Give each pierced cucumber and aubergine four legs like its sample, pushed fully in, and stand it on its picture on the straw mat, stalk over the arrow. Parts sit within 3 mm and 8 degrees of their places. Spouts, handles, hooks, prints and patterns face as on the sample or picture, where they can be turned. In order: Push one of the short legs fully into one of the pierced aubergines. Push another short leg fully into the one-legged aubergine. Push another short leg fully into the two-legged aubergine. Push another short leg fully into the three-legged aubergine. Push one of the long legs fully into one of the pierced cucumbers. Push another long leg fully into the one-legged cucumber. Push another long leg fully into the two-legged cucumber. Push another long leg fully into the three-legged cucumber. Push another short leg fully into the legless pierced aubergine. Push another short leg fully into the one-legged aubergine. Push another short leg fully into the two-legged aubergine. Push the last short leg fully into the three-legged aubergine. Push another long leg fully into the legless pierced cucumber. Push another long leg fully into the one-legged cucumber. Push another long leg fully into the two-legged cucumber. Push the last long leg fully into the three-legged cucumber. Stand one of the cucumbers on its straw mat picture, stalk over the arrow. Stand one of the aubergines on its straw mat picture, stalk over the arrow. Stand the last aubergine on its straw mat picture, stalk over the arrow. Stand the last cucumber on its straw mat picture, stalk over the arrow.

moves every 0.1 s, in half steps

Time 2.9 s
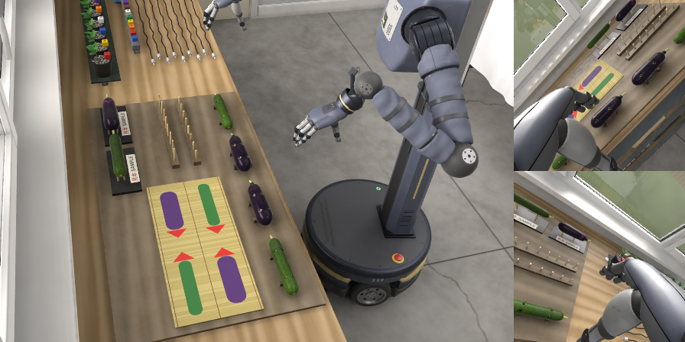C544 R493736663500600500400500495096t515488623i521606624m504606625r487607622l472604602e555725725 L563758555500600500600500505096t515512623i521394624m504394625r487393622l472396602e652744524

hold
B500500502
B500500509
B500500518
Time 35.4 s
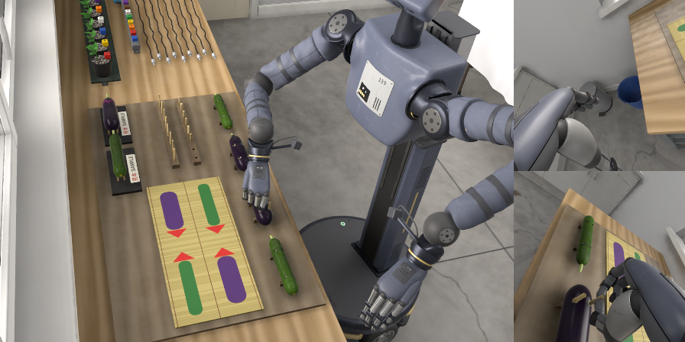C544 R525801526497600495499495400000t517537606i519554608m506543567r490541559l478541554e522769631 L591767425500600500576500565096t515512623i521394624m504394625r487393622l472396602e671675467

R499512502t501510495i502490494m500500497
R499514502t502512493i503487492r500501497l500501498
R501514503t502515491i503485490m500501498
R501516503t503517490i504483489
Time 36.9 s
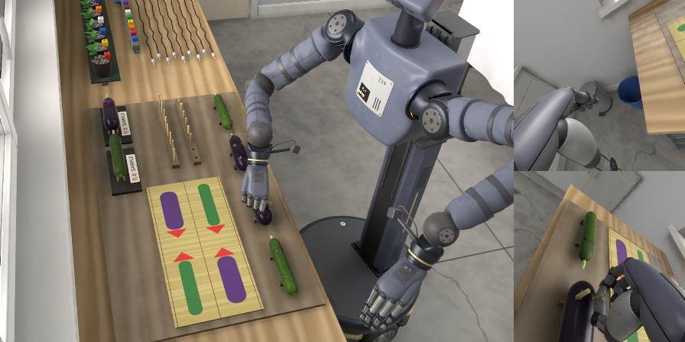C544 R525805526497600495499495400000t516537605i519554608m506545563r490543556l478542551e523771632 L591767425500600500576500565096t515512623i521394624m504394625r487393622l472396602e671675467

R499488502t500496501i499504500
R498478504t501494502i499507500m500499503r500499502l500499501
R491474516497504501500t501497501m500499506r500497503l501498505e489484515
R480474530497508501500t501499500m500500507r500498506l500498503
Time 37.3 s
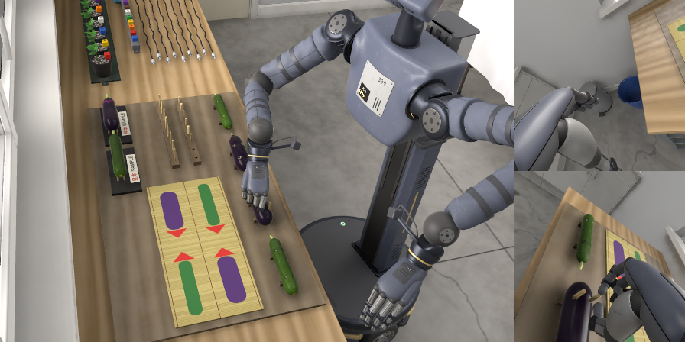C544 R524801528497600494498494400005t517532607i518561608m506544566r490541558l478541553e522769633 L591767425500600500576500565096t515512623i521394624m504394625r487393622l472396602e671675467

R465482554498512499500m500500506r500499504l500498505
R451494574498516499500m500500505l500499504
R443502586498518499500m500500504r500500502l501499504
R440504589498518499500r500500502
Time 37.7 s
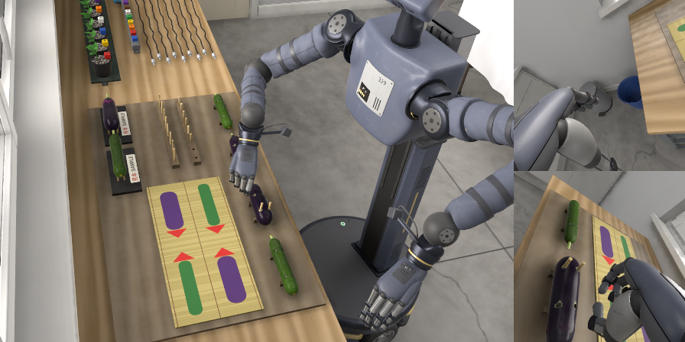C544 R514799542496600493487493401005t517532606i518562608m506544573r490540562l478539558e522766648 L591767425500600500576500565096t515512623i521394624m504394625r487393622l472396602e671675467

R440504589497518501500r500500502
R440504589497520501500r500500502l500500501
R440506589497520501500r500500502
R440506589498518499500r500500502
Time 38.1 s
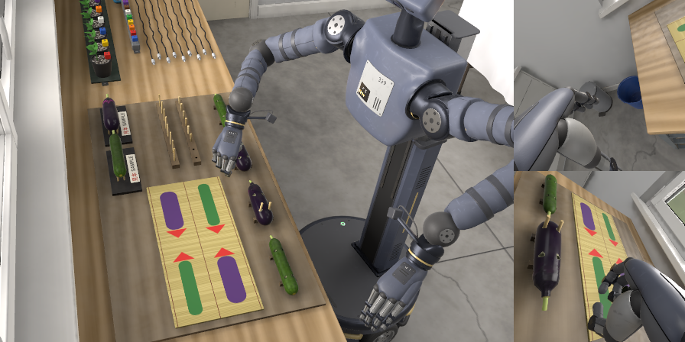C544 R501800562495600491472490404006t517532606i518562608m506544574r490540565l479539560e526759667 L591767425500600500576500565096t515512623i521394624m504394625r487393622l472396602e671675467

R440504589498518499500
R440504589499520502500
R440506589499520502500
R440504589497520501500
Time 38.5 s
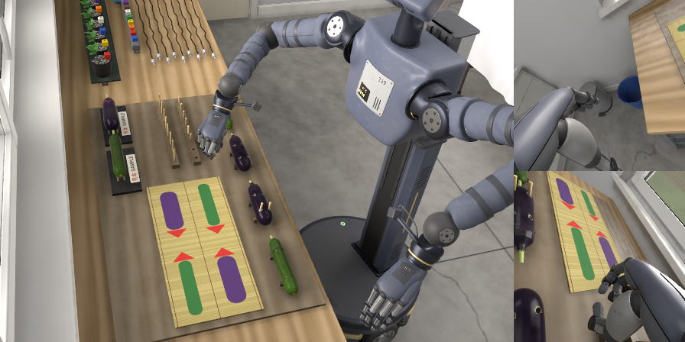C544 R487801581493599491459489409006t517532606i518562608m506544574r490540566l479539560e530750681 L591767425500600500576500565096t515512623i521394624m504394625r487393622l472396602e671675467

R440504589497520501500
R442506590498518499500
R443506586498518499500
R448510577497518501500
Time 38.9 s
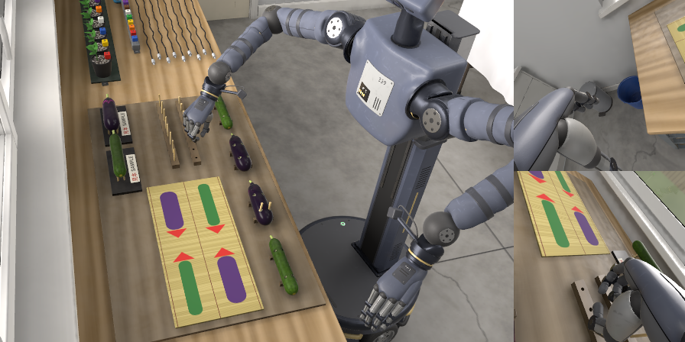C544 R474802600492599490446487417006t517532606i518562608m506544574r490540566l479539560e534741690 L591767425500600500576500565096t515512623i521394624m504394625r487393622l472396602e671675467

R460520559499512502500
R474528539500508500500
R485532518
R495532502
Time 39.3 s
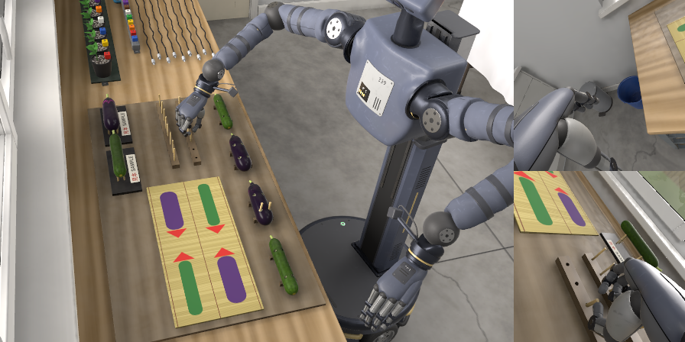C544 R468807610491599490441487421006t517532606i518562608m506544574r490540566l479539560e535740691 L591767425500600500576500565096t515512623i521394624m504394625r487393622l472396602e671675467

R501526498
R501516498
hold
R500502500
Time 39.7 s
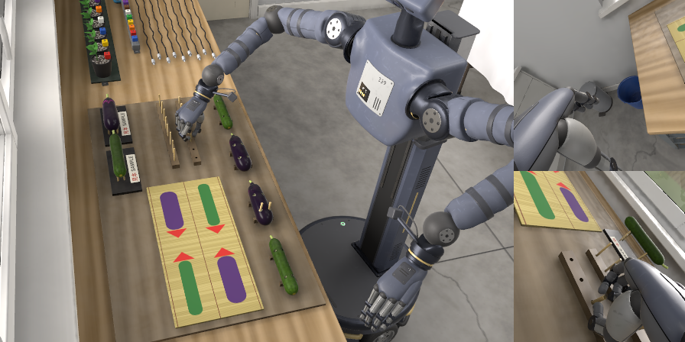C544 R468811609491599490441487420006t517532606i518562608m506544574r490540566l479539560e535742690 L591767425500600500576500565096t515512623i521394624m504394625r487393622l472396602e671675467

hold
hold
R499500502t500505500i500495500
hold
Ri500495500
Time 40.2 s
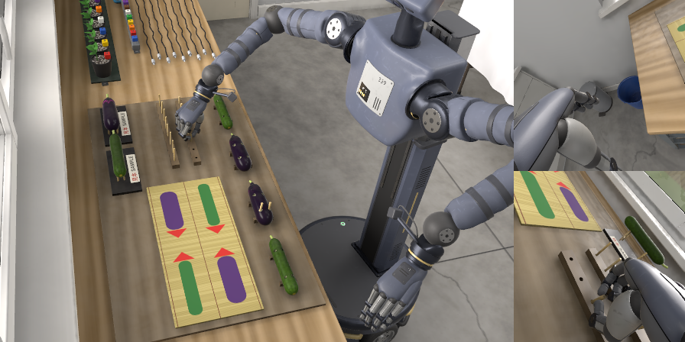C544 R468811609491599490441487421000t517536606i518558608m506544574r490540566l479539560e535742690 L591767425500600500576500565096t515512623i521394624m504394625r487393622l472396602e671675467

Ri501494500
hold
Rt500497500i500499499
Rt501499499i500499498m500500499r500500499l500500499
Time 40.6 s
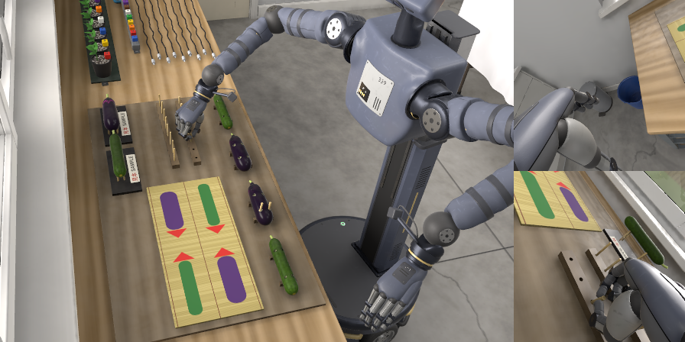C544 R467811609491599490441487420000t517536607i519555609m506544574r490540566l479539560e535742690 L591767425500600500576500565096t515512623i521394624m504394625r487393622l472396602e671675467

Rm500500498r500500498l500500498
Rt500502499i500497499m500500497r500500497l501500497
hold
Ri500498500m500500498r500501498l500501498
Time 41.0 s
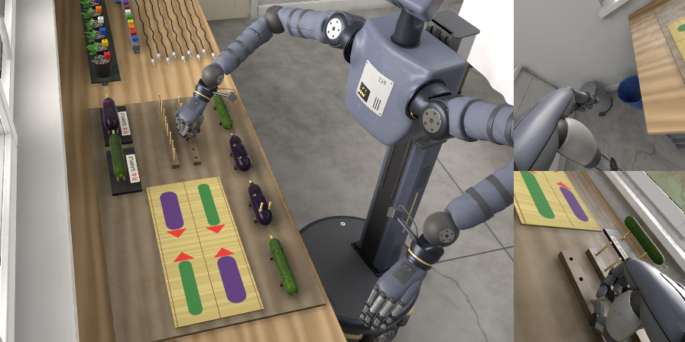C544 R467811609491599490441487420000t517535606i519554607m506544571r490540563l479539557e535742690 L591767425500600500576500565096t515512623i521394624m504394625r487393622l472396602e671675467

hold
R500498500
R500494500
R500486500
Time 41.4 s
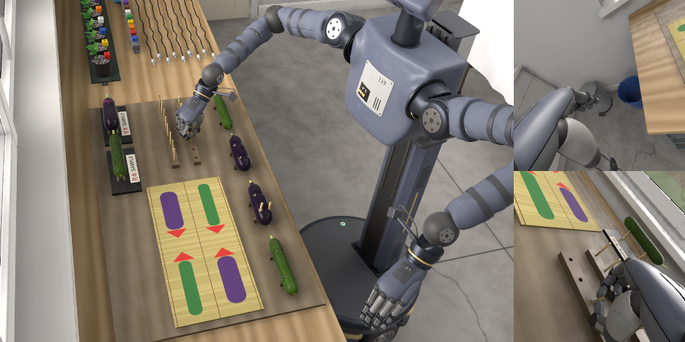C544 R468810609491599490441487420000t517535606i519553608m507544570r490541562l478540556e535742691 L591767425500600500576500565096t515512623i521394624m504394625r487393622l472396602e671675467

R504474500
R507462499500498500500
R518452490502492501500
R530448478502488501500
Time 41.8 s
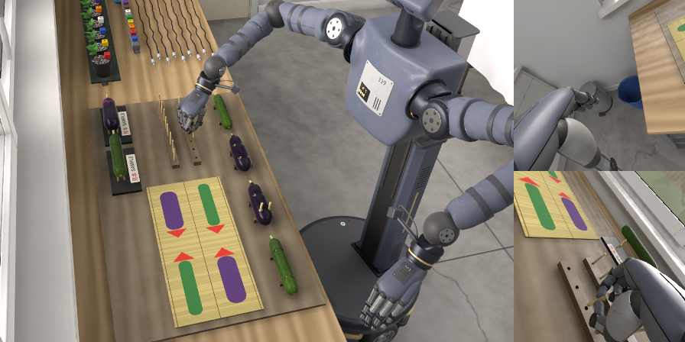C544 R470802608491599490444487418000t517535606i519553608m507544570r490541562l478540556e536737692 L591767425500600500576500565096t515512623i521394624m504394625r487393622l472396602e671675467

R543456458502486501500
R552470442504484500500
R559484428504482500500
R560492420504480500500
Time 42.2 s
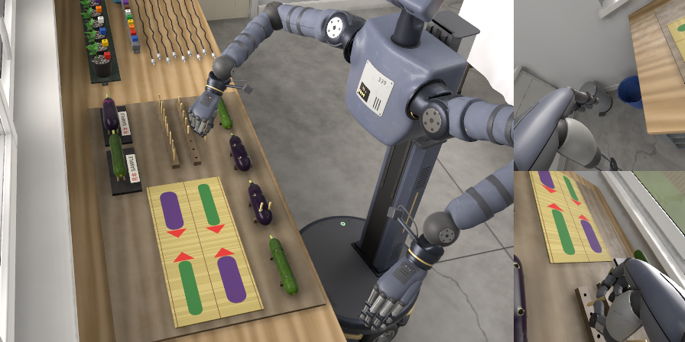C544 R482796595492599492455489412000t517535606i519553608m507544570r490541562l478540556e534739691 L591767425500600500576500565096t515512623i521394624m504394625r487393622l472396602e671675467

R561496418504480500500e477540463
R561494418502482501500
R564494417502482501500
R564496417504482500500
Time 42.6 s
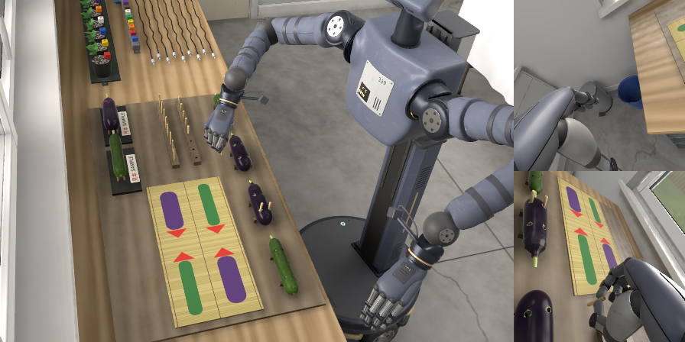C544 R496795577492599494468491406000t517535606i519553608m507544570r490541562l478540556e529748681 L591767425500600500576500565096t515512623i521394624m504394625r487393622l472396602e671675467

R561496418504482500500
R561494418504482502500
R561494418504482502500
R563494419504482500500
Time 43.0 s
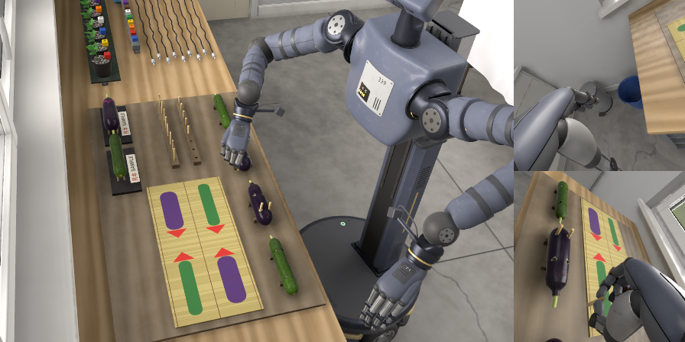C544 R509794559492600496481495402000t517535606i519553608m507544570r490541562l478540556e524758666 L591767425500600500576500565096t515512623i521394624m504394625r487393622l472396602e671675467

R562498427504482500500
R560502435502482501500
R558506449502482501500
R553508465502484501500
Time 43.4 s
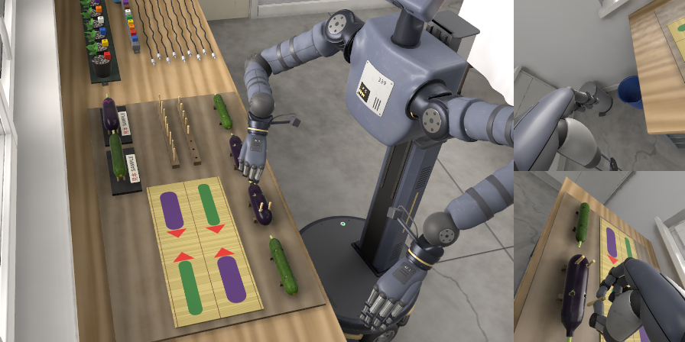C544 R522795546492600498494497400000t517535606i519553608m507544570r490541562l478540556e522765651 L591767425500600500576500565096t515512623i521394624m504394625r487393622l472396602e671675467

R540508479502490501500
R525506489502494501500
R511504494
R503500499500498500500
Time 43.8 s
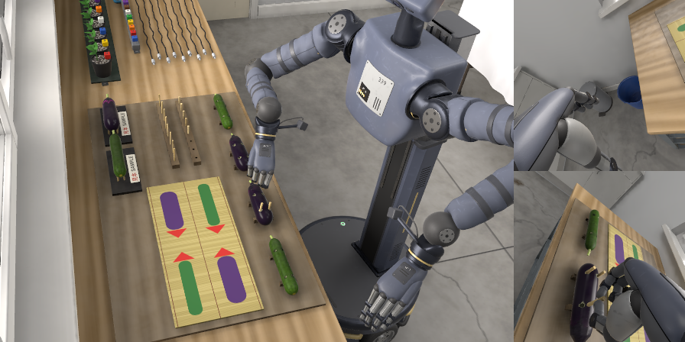C544 R527796544491600498498498400000t517535606i519553608m507544570r490541562l478540556e522767646 L591767425500600500576500565096t515512623i521394624m504394625r487393622l472396602e671675467

hold
hold
R502504501496500500500
R502510501493500501500
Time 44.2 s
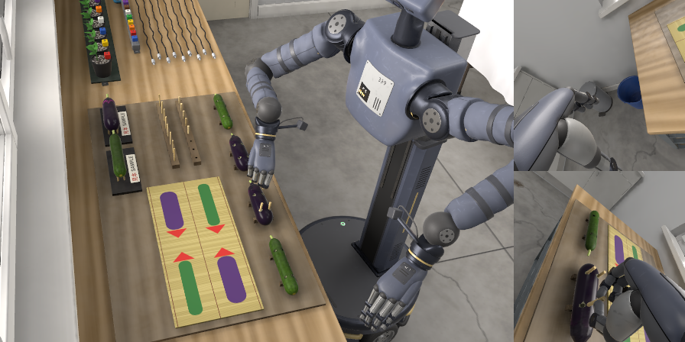C544 R527796544491600496499496400000t517535606i519553608m507544570r490541562l478540556e522767647 L591767425500600500576500565096t515512623i521394624m504394625r487393622l472396602e671675467

R502514501490500502500
R502514501492500503500
R499514502
R497514501
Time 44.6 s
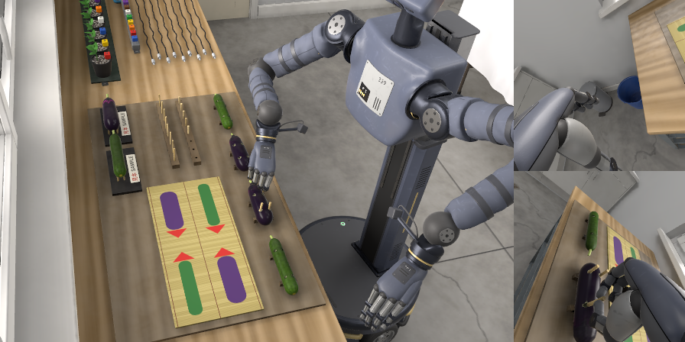C544 R527799544490599492499492400000t517535606i519553608m507544570r490541562l478540556e524768650 L591767425500600500576500565096t515512623i521394624m504394625r487393622l472396602e671675467

R500510500498500499500
R501506498
hold
hold
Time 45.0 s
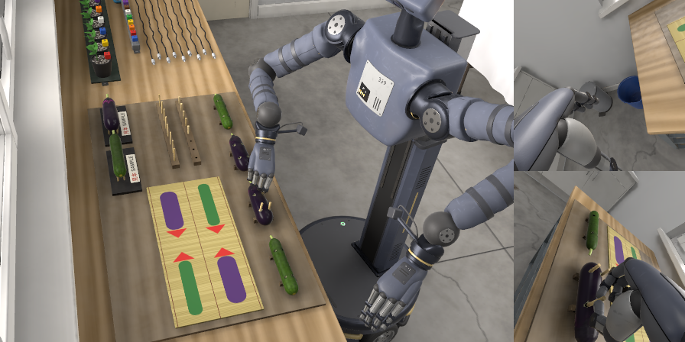C544 R527800544490599491499491400000t517535606i519553608m507544570r490541562l478540556e525769650 L591767425500600500576500565096t515512623i521394624m504394625r487393622l472396602e671675467

hold
Rt502507497i502493496
R499502502t502515492i503486490m500500498r499500499l501500499
R499506502t503522486i504481484m500500497r499500497l500501498
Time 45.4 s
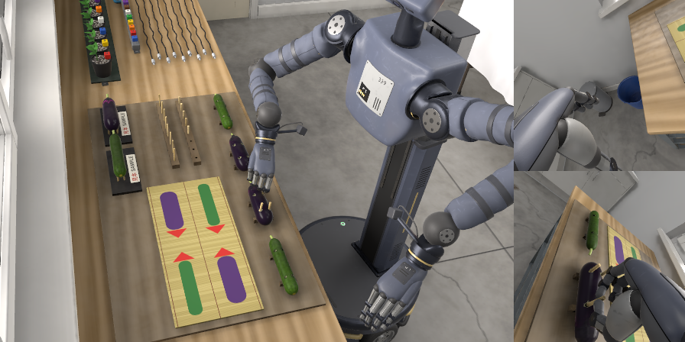C544 R527800544490599491499491400000t518536606i520553608m506544569r490541561l479540555e525769650 L591767425500600500576500565096t515512623i521394624m504394625r487393622l472396602e671675467

R499508502t504522486i504480484m500500497
R500510500t504523485m500500497r500501497l500501498
R499512502i505479483m500500497r500501497l500501498
R497514501m500500497
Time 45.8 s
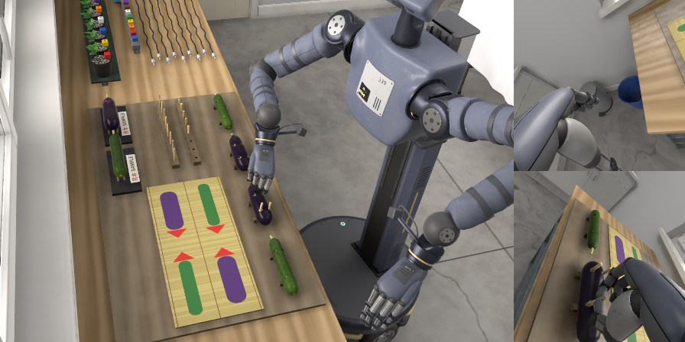C544 R527802544490599491499491400000t518537606i519553608m507544565r490542558l478542553e526769651 L591767425500600500576500565096t515512623i521394624m504394625r487393622l472396602e671675467

R497514501m500501498r500501498l500500498
R499514502
R499518502502500501500
R497520503
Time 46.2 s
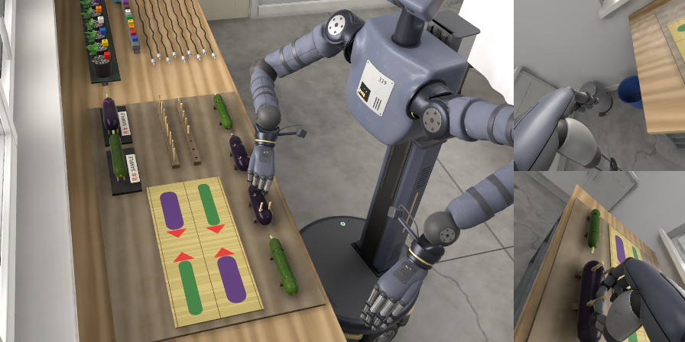C544 R527803544489599491499491400000t518537606i519553608m507545563r490542556l478541551e526769651 L591767425500600500576500565096t515512623i521394624m504394625r487393622l472396602e671675467

R497524503
R497524503
R497522503
hold
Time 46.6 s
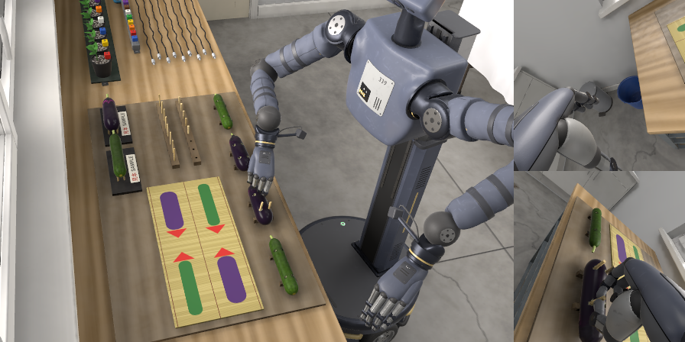C544 R527804544489599491499491400000t518537606i519553608m507545563r490542556l478541551e526770651 L591767425500600500576500565096t515512623i521394624m504394625r487393622l472396602e671675467

hold
hold
R497514501t502512494i503488493
R497512501t500500501i500499500
R497506501t500498500i500501500
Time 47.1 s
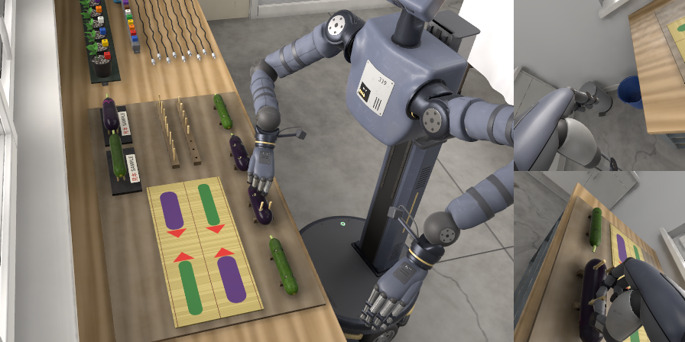C544 R527804544490599491499491400000t518536606i519553608m507545563r490542556l478541551e526770651 L591767425500600500576500565096t515512623i521394624m504394625r487393622l472396602e671675467

R500500500500500500500t500497500i500503500
R500490500t500496500i500504500
R501484503t500495500i499508500m500499503r500499502l500500501
R497476507498502499500t500498500i499506500m500499506r500499504l501498503
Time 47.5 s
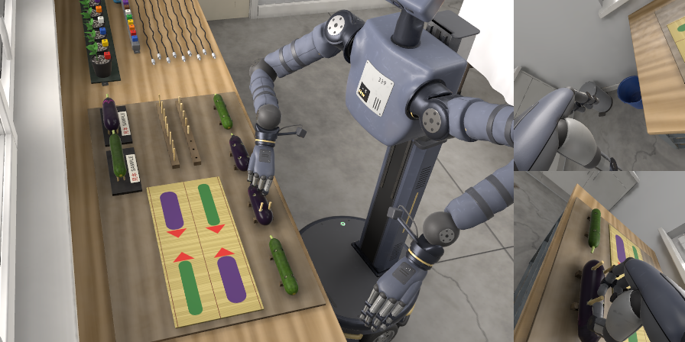C544 R527802544490599491499491400006t518531606i518560608m507544565r490542557l478541552e526769651 L591767425500600500576500565096t515512623i521394624m504394625r487393622l472396602e671675467

R489472515498504499500t500501500m500500506l501498505
R471478535499508497500m500500506r500499506l501499503
R455488556499512497500t500501500m500500505l500500502
R442498575499516497500m500500502r500499505l500500502
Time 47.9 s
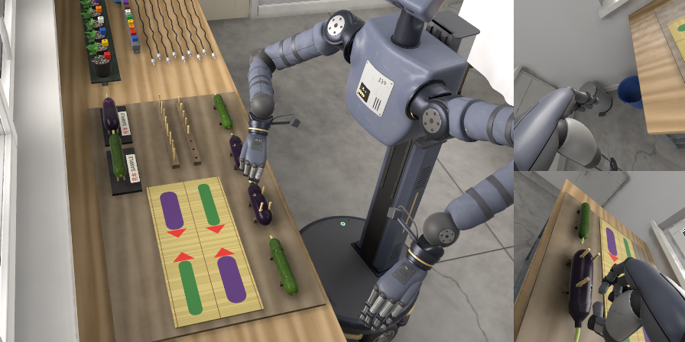C544 R520798553490599491492490401005t518533606i518562608m507544573r490540564l478540556e525765659 L591767425500600500576500565096t515512623i521394624m504394625r487393622l472396602e671675467

R434502582498520495500m500500502r500500502
R429504584498520495500r500500502e512446580
R429506584499520497500l501500502
R429506584499520497500
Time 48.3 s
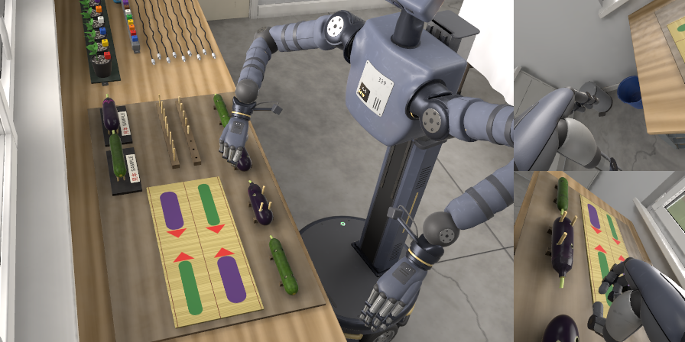C544 R504799572492599491476489403005t518533606i518562608m507544574r490540566l479539558e528754676 L591767425500600500576500565096t515512623i521394624m504394625r487393622l472396602e671675467

R429506584498520495500
R431506585498520495500l500500501
R431506585500520496500
R429506584500520496500
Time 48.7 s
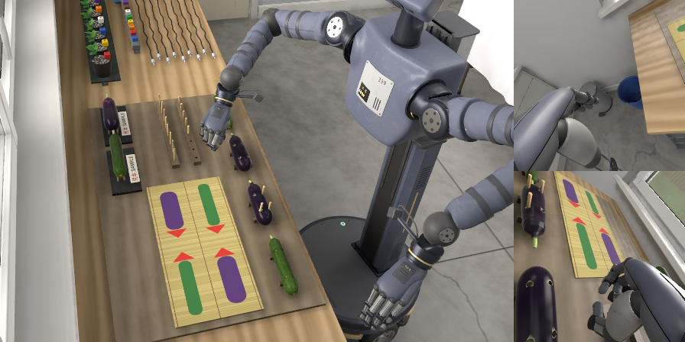C544 R489800590495599491462489408005t518533606i518562608m507544574r490540566l479539559e532743688 L591767425500600500576500565096t515512623i521394624m504394625r487393622l472396602e671675467

R429504584497520497500
R431506585497520497500
R431506585499520497500
R432506581499518497500
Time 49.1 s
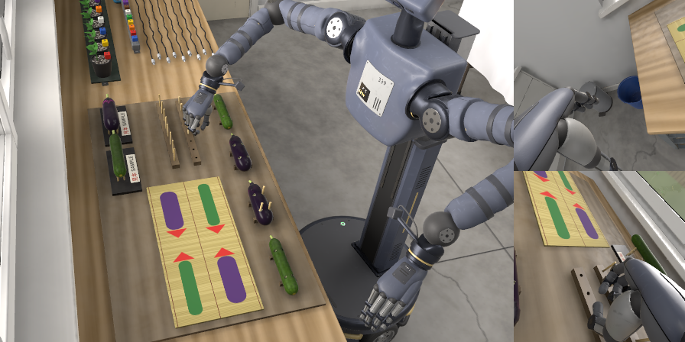C544 R474801609496599490448489415005t518533606i518562608m507544574r490540566l478539559e535735693 L591767425500600500576500565096t515512623i521394624m504394625r487393622l472396602e671675467

R438510575500518496500
R452520557500514496500
R470528537501510498500
R485532518500504500500
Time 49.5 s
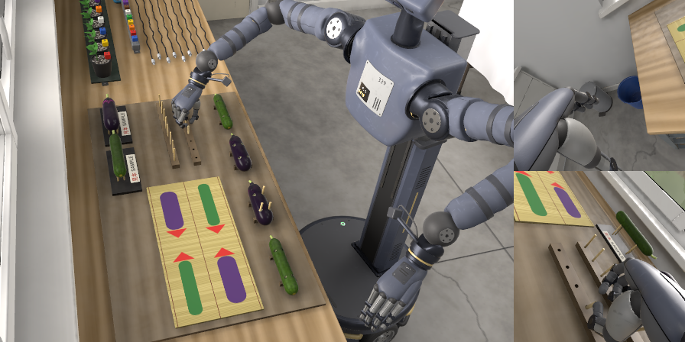C544 R464806619497599490440490420005t518533606i518562608m507544574r490540566l478539559e536735694 L591767425500600500576500565096t515512623i521394624m504394625r487393622l472396602e671675467

R496532505
R501526498
R501518498
hold
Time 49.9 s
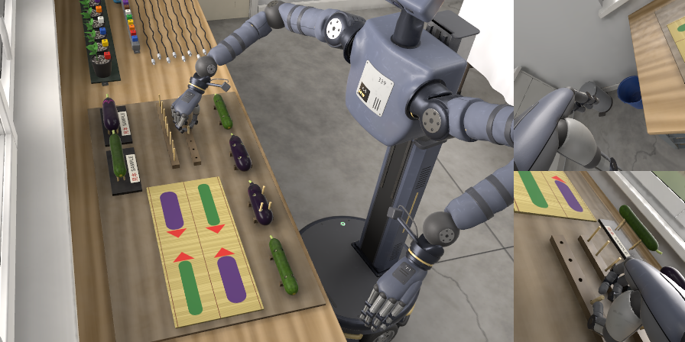C544 R464811619497599489440490420005t518533606i518562608m507544574r490540566l478539559e536738692 L591767425500600500576500565096t515512623i521394624m504394625r487393622l472396602e671675467

hold
hold
R502500501t500504500i501495500
hold
Ri501495500
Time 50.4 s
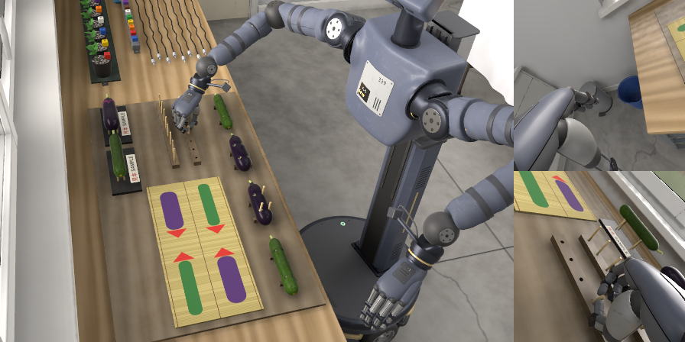C544 R465811619497599489440490420000t518536606i519558608m507544574r490540566l478539559e536738692 L591767425500600500576500565096t515512623i521394624m504394625r487393622l472396602e671675467

Rt500502500i500495500
Ri500495500
Rt500497500i500500499
Rt500499499i500499498m500500499r500500499l500500499
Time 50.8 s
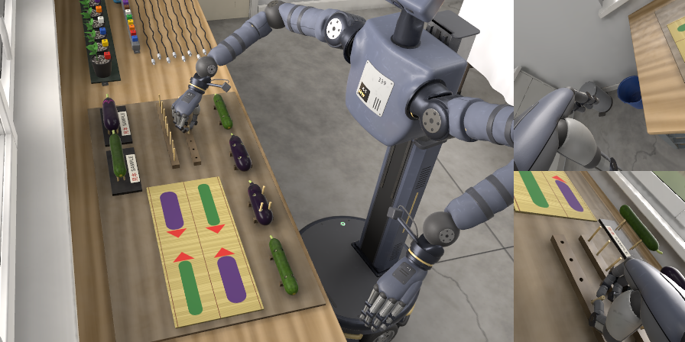C544 R465811619497599489440490420000t518535606i519555608m507544574r490540566l478539559e536738692 L591767425500600500576500565096t515512623i521394624m504394625r487393622l472396602e671675467

Ri500500499m500500498r500500497l500500498
Rt500502500i500498500m500500497
Rr500500497l501500498
Rt500501500m500500498
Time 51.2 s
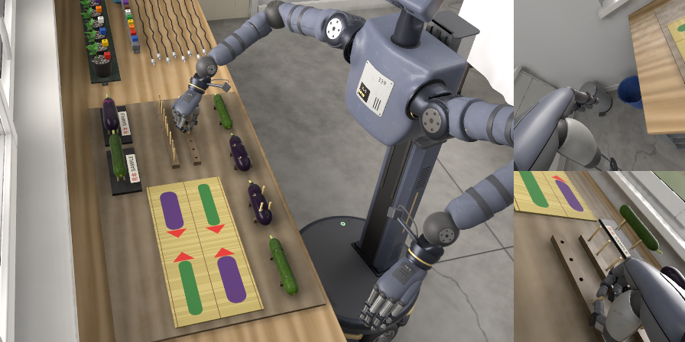C544 R465811619497599489440490420000t518536606i519554608m507544571r490540563l479539557e536738692 L591767425500600500576500565096t515512623i521394624m504394625r487393622l472396602e671675467

Rt500501499i500498499
Rr500501499
R500494500t500502499
R502486501
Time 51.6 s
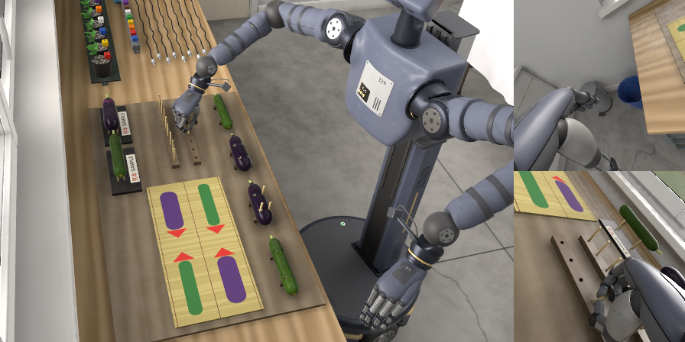C544 R465810619497599489440490420000t518535606i519554608m507544570r490541562l479539556e536738692 L591767425500600500576500565096t515512623i521394624m504394625r487393622l472396602e671675467

R504472500
R508458497500498500500
R518450489501492503500
R530450476501488503500
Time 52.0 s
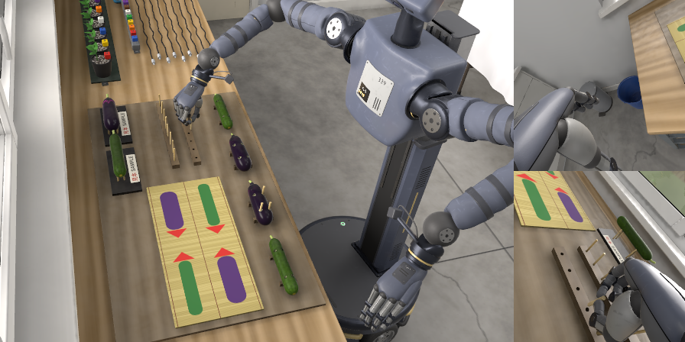C544 R468801618496599490444489418000t517536606i519554608m507544570r490541562l479539556e536733695 L591767425500600500576500565096t515512623i521394624m504394625r487393622l472396602e671675467

R542460455504484502500
R553472436504482502500
R560484420501482503500
R560492415501482503500
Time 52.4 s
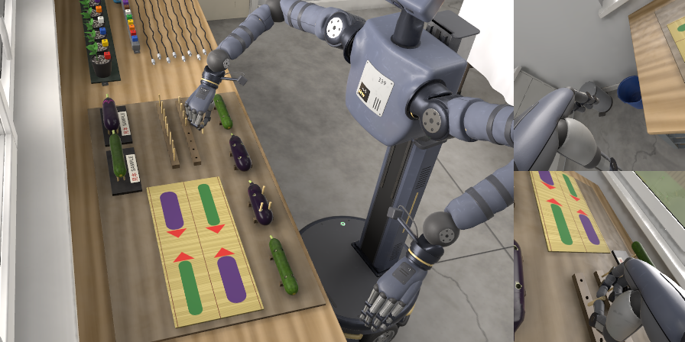C544 R479796603496600491455490411000t517536606i519554608m507544570r490541562l479539556e536733694 L591767425500600500576500565096t515512623i521394624m504394625r487393622l472396602e671675467

R559496413501482503500e479534473
R559496413501482503500
R562494412503482503500
R562496412503482503500
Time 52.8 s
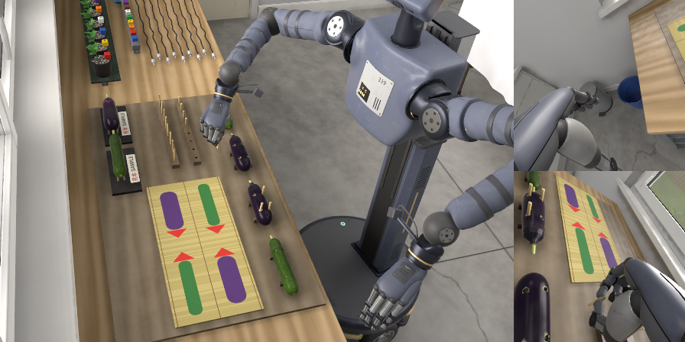C544 R493795584494600492468491406000t517536606i519554608m507544570r490541562l479539556e531742687 L591767425500600500576500565096t515512623i521394624m504394625r487393622l472396602e671675467

R561496413503482503500
R561494413501482503500
R561494413501482503500
R560496415503482503500
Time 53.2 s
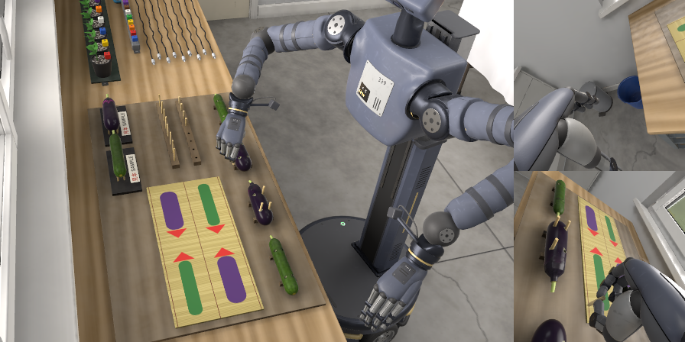C544 R506794566493599493481492402000t517536606i519554608m507544570r490541562l479539556e526753673 L591767425500600500576500565096t515512623i521394624m504394625r487393622l472396602e671675467

R560498420503482503500
R561500429501482503500
R560506446501484503500
R555510461501484503500
